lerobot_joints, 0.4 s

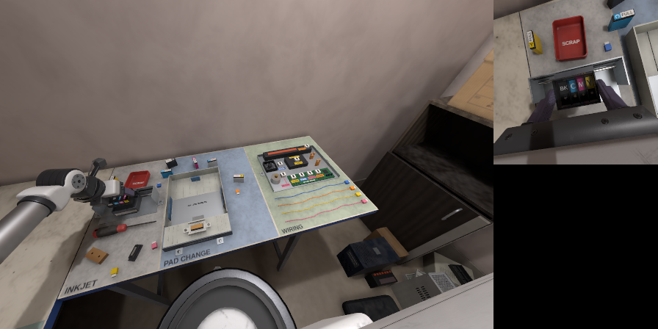R joints -93 96 95 101 89 57 -8, 719 348 94, 46 0 -89, -1 -100 0, 76. Torso joints 629. Base. Camera 250 -21 604, 69 -18 -70, -26 -97 0
{"j1.pos": -93.1, "j2.pos": 96.1, "j3.pos": 94.6, "j4.pos": 101.0, "j5.pos": 89.0, "j6.pos": 57.3, "j7.pos": -8.5, "grip.pos": 69, "t1.pos": 629.0, "forward.pos": 0.0, "left.pos": 0.0, "turn_left.pos": 0.0}

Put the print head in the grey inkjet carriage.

{"j1.pos": -92.9, "j2.pos": 95.0, "j3.pos": 96.1, "j4.pos": 101.1, "j5.pos": 90.7, "j6.pos": 56.0, "j7.pos": -8.9, "grip.pos": 60, "t1.pos": 629.1, "forward.pos": 0.0, "left.pos": 0.0, "turn_left.pos": 0.0}
